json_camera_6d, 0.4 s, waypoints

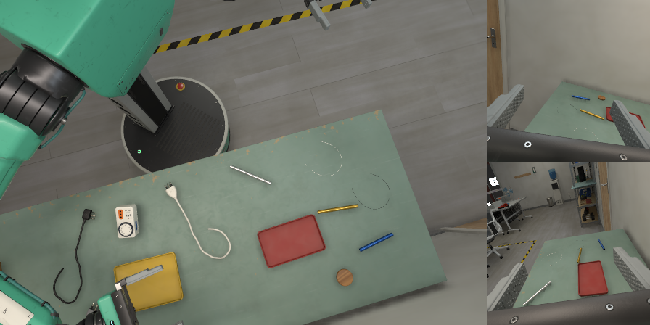R -159 281 630, 91 -35 21, 38 92 -12, 110. L 253 -369 747, 49 86 -9, -87 49 -8, 110. Camera 1824, 0 -18 -98
{"right": {"position": [-0.159, 0.281, 0.630], "rotation": [0.154, -0.194, -0.969, 0.381, 0.916, -0.123], "gripper": 0.110}, "left": {"position": [0.253, -0.369, 0.747], "rotation": [0.024, -0.116, -0.993, -0.869, 0.489, -0.078], "gripper": 0.110}}

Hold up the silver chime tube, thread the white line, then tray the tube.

{"right": {"position": [-0.070, 0.266, 0.678], "rotation": [-0.073, 0.099, -0.992, 0.112, 0.990, 0.090], "gripper": 0.110}, "left": {"position": [0.253, -0.369, 0.747], "rotation": [0.023, -0.117, -0.993, -0.869, 0.489, -0.078], "gripper": 0.110}}
